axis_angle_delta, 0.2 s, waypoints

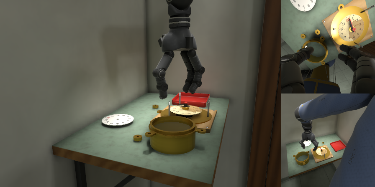R 592 66 139, 0 1 -100, 22 -98 -1, 78, tips 0 -57 177, 15 45 175, -15 42 173. Base. Camera 41 374 279, 92 -31 -23, -33 -94 -3

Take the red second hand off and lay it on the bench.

position: 2.7 -2.3 0.0; rotation: 0.00 -0.06 1.00 8.1; gripper: 5.9; thumb: 0.0 1.0 -0.1; index: 0.0 -1.2 -1.5; middle: 0.0 -1.1 -1.3
base: 0.0 0.0 0.0
